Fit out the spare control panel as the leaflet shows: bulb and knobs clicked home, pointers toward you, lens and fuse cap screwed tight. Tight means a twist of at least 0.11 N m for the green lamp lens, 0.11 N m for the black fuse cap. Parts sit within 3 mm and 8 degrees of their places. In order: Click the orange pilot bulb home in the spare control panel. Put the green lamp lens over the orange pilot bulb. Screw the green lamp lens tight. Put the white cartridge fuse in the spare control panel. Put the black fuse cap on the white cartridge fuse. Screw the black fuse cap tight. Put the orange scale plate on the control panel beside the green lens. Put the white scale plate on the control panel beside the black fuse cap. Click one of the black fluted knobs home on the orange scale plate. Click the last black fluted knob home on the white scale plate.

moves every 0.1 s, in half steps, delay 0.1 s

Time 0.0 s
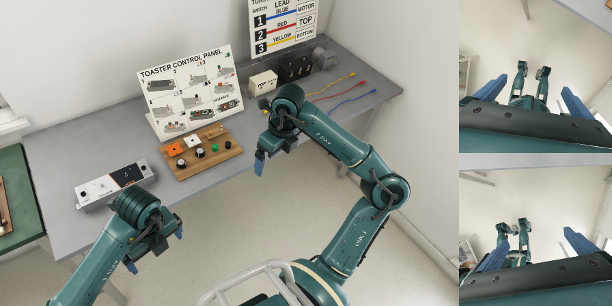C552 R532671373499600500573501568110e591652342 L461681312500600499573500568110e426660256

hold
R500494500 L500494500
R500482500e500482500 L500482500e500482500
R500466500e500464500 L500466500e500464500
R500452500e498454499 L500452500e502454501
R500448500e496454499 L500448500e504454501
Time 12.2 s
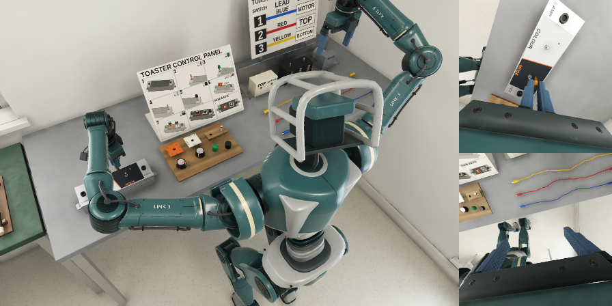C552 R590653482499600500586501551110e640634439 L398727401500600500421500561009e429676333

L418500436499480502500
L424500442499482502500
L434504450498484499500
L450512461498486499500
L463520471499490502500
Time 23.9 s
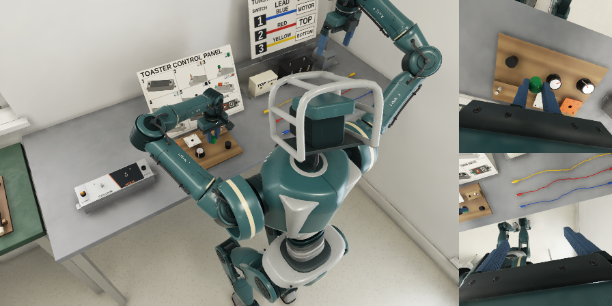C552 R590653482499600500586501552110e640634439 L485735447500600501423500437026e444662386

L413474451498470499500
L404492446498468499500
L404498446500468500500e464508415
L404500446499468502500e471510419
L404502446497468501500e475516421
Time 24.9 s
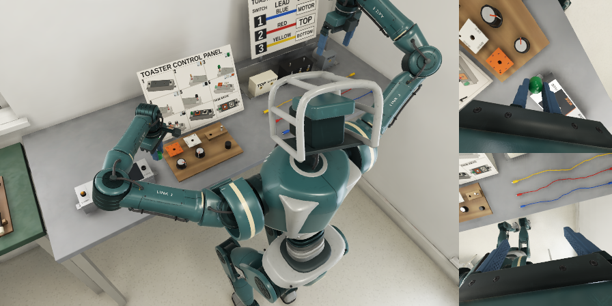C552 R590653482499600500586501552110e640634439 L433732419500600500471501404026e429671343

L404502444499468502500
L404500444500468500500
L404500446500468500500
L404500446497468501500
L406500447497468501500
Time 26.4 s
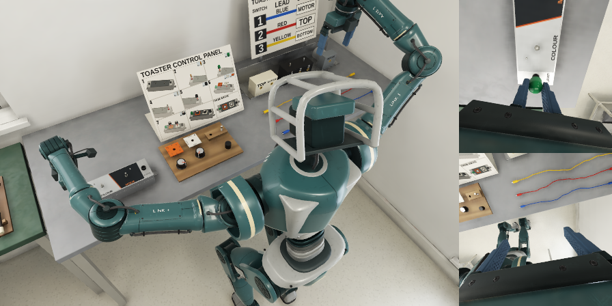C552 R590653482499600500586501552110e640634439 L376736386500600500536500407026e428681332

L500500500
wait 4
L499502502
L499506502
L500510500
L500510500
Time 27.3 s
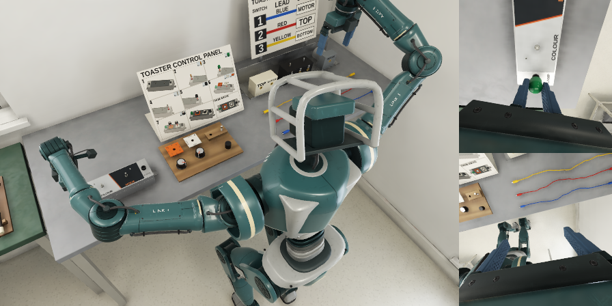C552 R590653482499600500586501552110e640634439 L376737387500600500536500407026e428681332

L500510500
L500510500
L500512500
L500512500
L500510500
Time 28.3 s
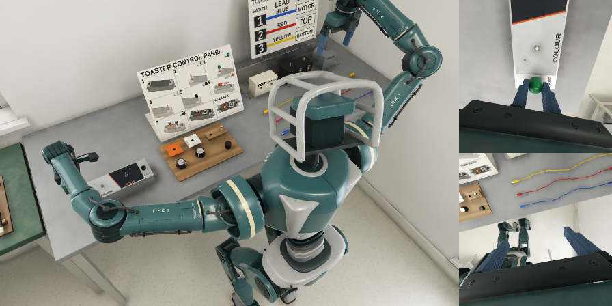C552 R590653482499600500586501552110e640634439 L376741387500600500524500403026e428683332

L500504500500606500500
L500504500500610500500
L500504500500610500500
L498504499500608500500e499498502
L498504499500608500500
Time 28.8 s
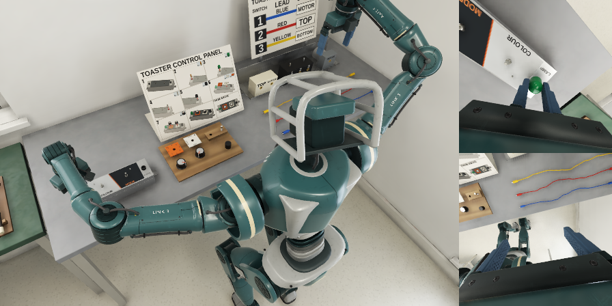C552 R590653482499600500586501552110e640634439 L376741387500600500431500427026e428683332

L498504499499610502500
L498504499499610502500
L498504499499608502500
L498504499499608502500
L498504499499610502500e500496500
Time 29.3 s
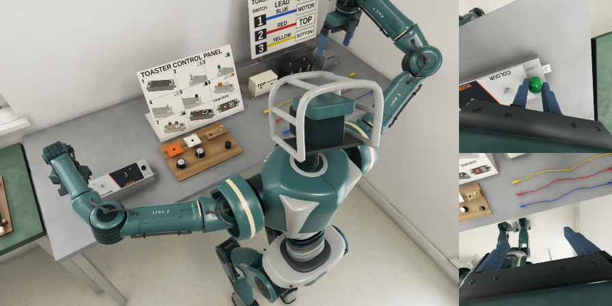C552 R590653482499600500586501552110e640634439 L376741387501600501402501520026e428684332

L498504499499610502500
L498504499499604502500
L498504499499578502500
L498504499499552502500
L498504499499540502500
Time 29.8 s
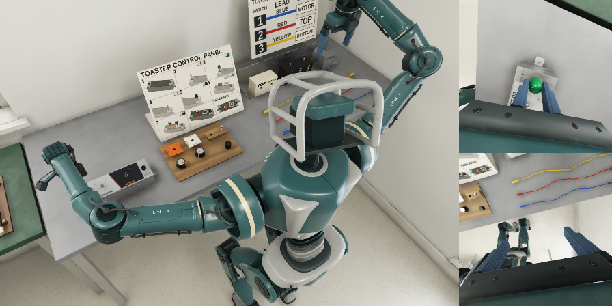C552 R590653482499600500586501552110e640634439 L376741387501600500449500586026e428684332

L498504499499536502500
L498504499499536502500
L498504499499540502500
L498504499500566500500
L498504499500594500500
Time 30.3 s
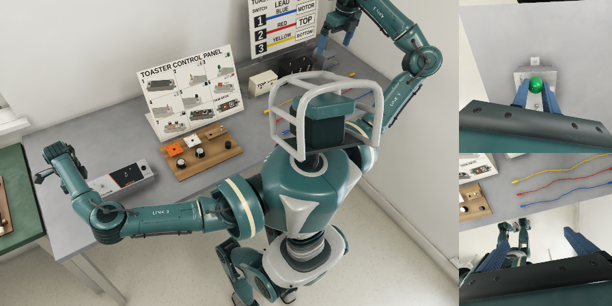C552 R590653482499600500586501552110e640634439 L376741387500600500495500600026e428685332

L497504501499606502500e499496502
L497504501500600500500
L497504501500564500500
hold
hold
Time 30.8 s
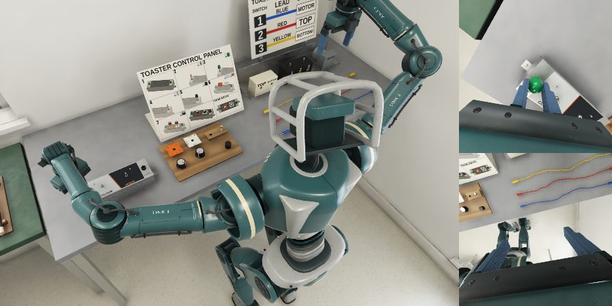C552 R590653482499600500586501552110e640634439 L376741387500600500550500586026e428684332

hold
L500502500
hold
hold
hold
L500500500
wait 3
L498502499500494500514
L497502501500484500511
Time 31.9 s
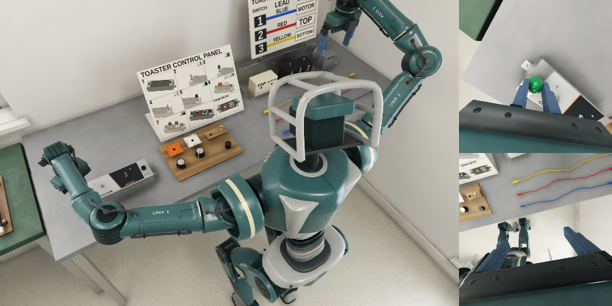C552 R590653482499600500586501552110e640634439 L376741386500600500549500587030e428684332

L497502501500450500500
L500502500500416500500
L500500500502400501500
L500500500502396501500
L500500500500396500500
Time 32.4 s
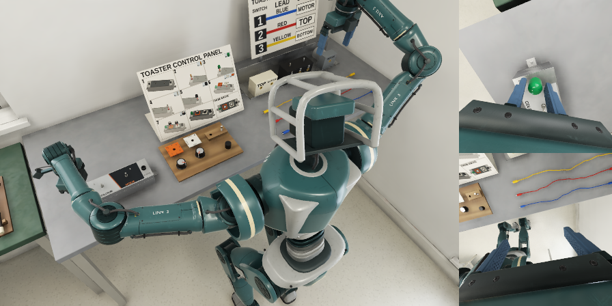C552 R590653482499600500586501552110e640634439 L376741387500600500478500598037e428685332

L500500500501396498500e502492501
L500500500502396501500
L500500500500396500500
L500500500500396500500
L500500500500396500500
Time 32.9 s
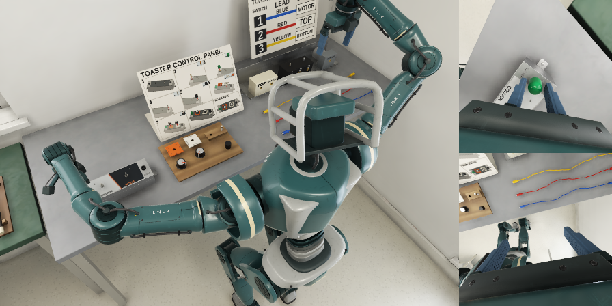C552 R590653482499600500586501552110e640634439 L376741387500600500407500536037e428684332

L500500500502398501500
L500500500502398501500
L500500500501396498500e502494501
L500500500501396498500
L500500500500396500500
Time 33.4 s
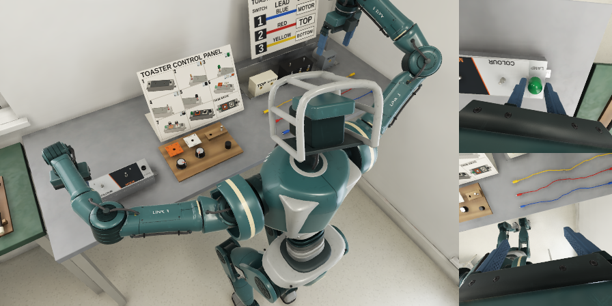C552 R590653482499600500586501552110e640634439 L376741387500600500423500436037e428684332

L500500500500396500500
L500500500500396500500
L500500500500402500500e503494499
L500500500500426500500
L499498502500450500500
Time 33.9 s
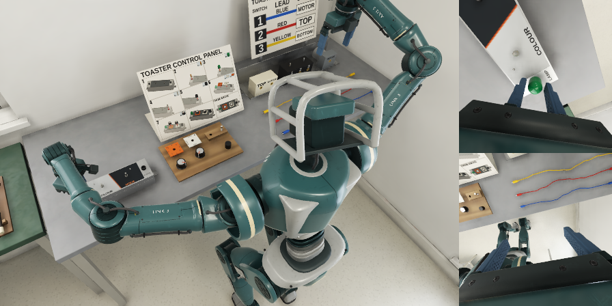C552 R590653482499600500586501552110e640634439 L376741387500600500491500400037e428683332

L500500500500462500500
L500502500500466500500
L500500500500468500500
L500500500500462500500
L500500500500438500500
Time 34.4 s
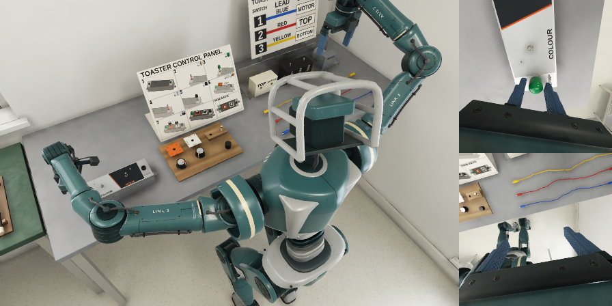C552 R590653482499600500586501552110e640634439 L376741387500600500526500403037e428683332

L500500500502412501500
L500500500502400501500
L500500500500396500500e502492501
L500500500501396498500
L500498500501396498500
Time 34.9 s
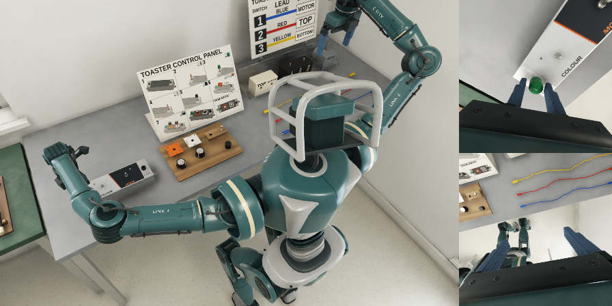C552 R590653482499600500586501552110e640634439 L376741387500600500592500461037e428683332

L501500498500396500500
L500500500500404500500
L500500500500440500500
L500500500500478500500
hold
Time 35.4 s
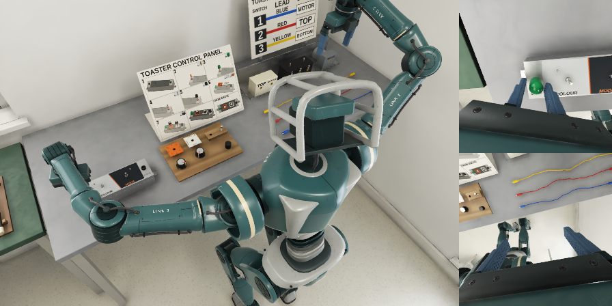C552 R590653482499600500586501552110e640634439 L376741387500600500597500525037e428683332

L500500500500500500463
hold
hold
hold
L498500499500508500500
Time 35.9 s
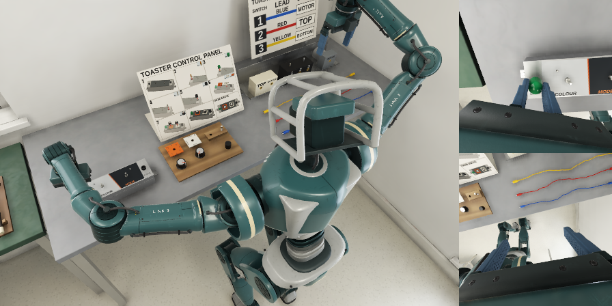C552 R590653482499600500586501552110e640634439 L376741387500600500597500525026e428683332

L498500499500544500500
L498502499500584500500e499498502
L498502499499602502500
L498502499499604502500
L498502499500604500500
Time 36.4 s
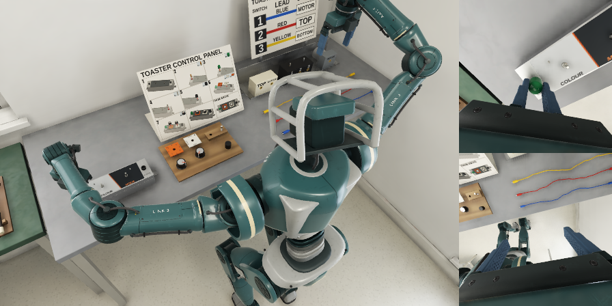C552 R590653482499600500586501552110e640634439 L376741387500600500585500448026e428683332

L498500499499606502500
L498500499499606502500e500496500
L498500499499600502500
L498500499499576502500
L498500499500550500500
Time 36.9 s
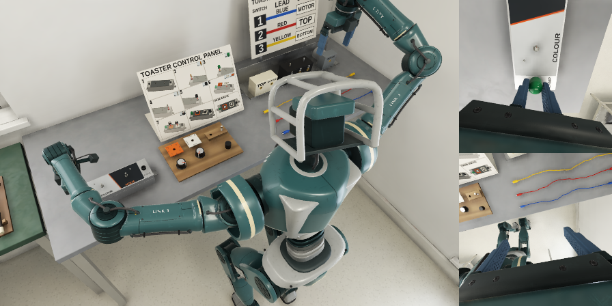C552 R590653482499600500586501552110e640634439 L376741387500600500518500402026e428683332

L498500499500536500500
L498500499499534502500
L498500499499534502500
L498500499500534500500
L498500499500534500500
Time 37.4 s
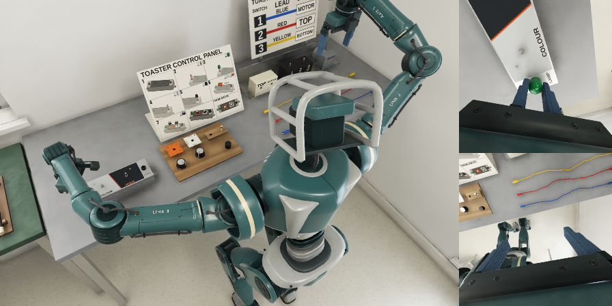C552 R590653482499600500586501552110e640634439 L376741387501600500489500401026e428684332

L498500499499534502500
L498500499499534502500
L498500499499534502500
L498500499499534502500
L498500499500540500500
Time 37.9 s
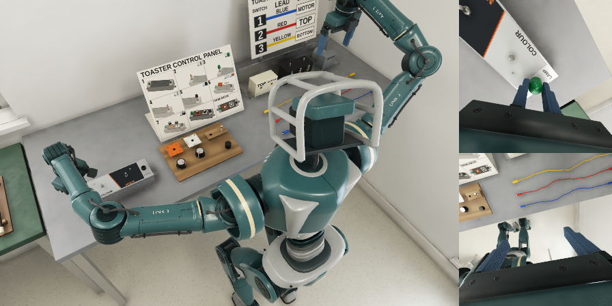C552 R590653482499600500586501552110e640634439 L376741387500600500457500410026e428684332

L498500499500564500500e499494504
L498500499499590502500
L498500499499602502500
L498500499499600502500
L498500499499576502500
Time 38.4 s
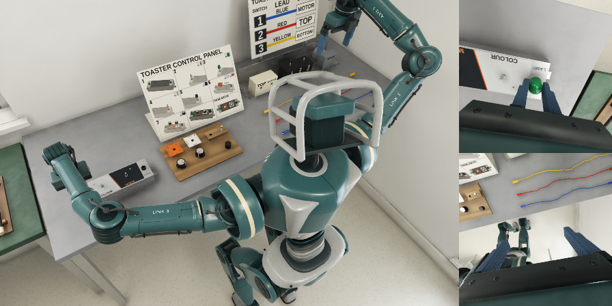C552 R590653482499600500586501552110e640634439 L376742387501600500406501467026e428684332

L498500499499548502500
L498500499499536502500
L498500499499534502500
L498500499499534502500
L498500499499540502500
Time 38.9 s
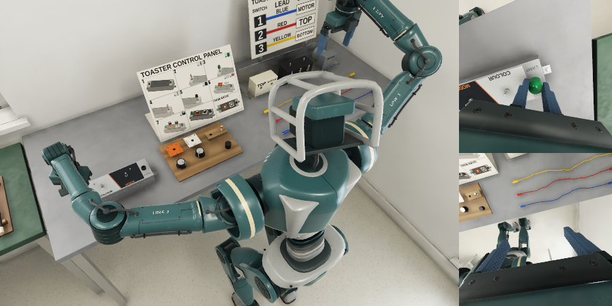C552 R590653482499600500586501552110e640634439 L376742387501600500400501505026e428685332

L498500499499564502500
L498500499499590502500e499494502
L498500499499602502500
L498500499499604502500
L498500499499604502500
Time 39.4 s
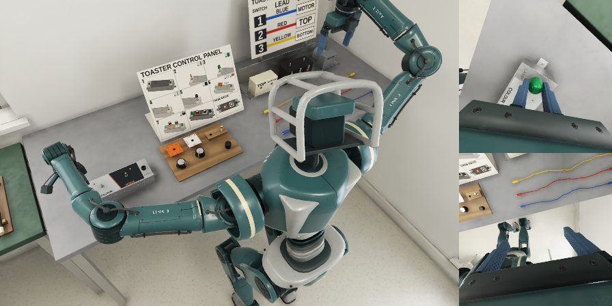C552 R590653482499600500586501552110e640634439 L376742387501600500434501575026e428684332

L498500499499604502500
L498500499499606502500
L498500499499606502500
L498500499500604500500e499498502
L498500499500598500500
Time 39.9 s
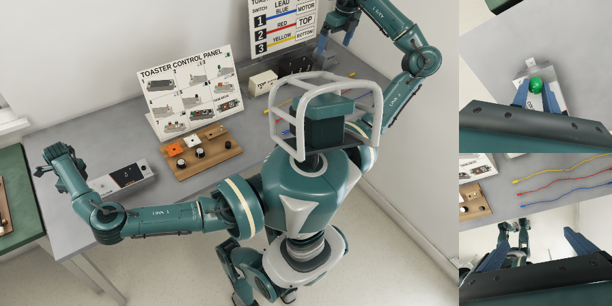C552 R590653482499600500586501552110e640634439 L376742387501600500534500594026e428685332

L498500499499562502500
hold
hold
hold
L498500499500494500514
L498500499500482500511
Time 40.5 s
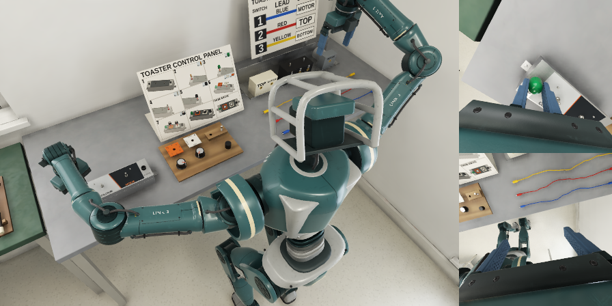C552 R590653482499600500586501552110e640634439 L376742387500600500551500586026e428685332

L500500500500448500500
L502500501500414500500
L500500500500400500500e503492499
L500500500500396500500
L499500502502396501500
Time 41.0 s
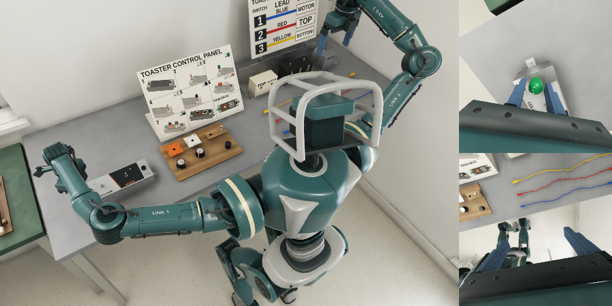C552 R590653482499600500586501552110e640634439 L376742386500600500488500599037e428684332

L500500500502396501500
L500500500500396500500
L500500500500396500500
L500500500500398500500
L500500500500398500500e502492501
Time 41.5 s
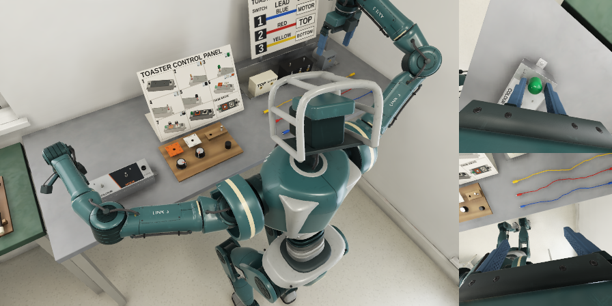C552 R590653482499600500586501552110e640634439 L376742387500600500407500537037e428685332

L500500500502396501500
L500498500502396501500
L500500500501396498500
L500502500501396498500
L500500500500396500500
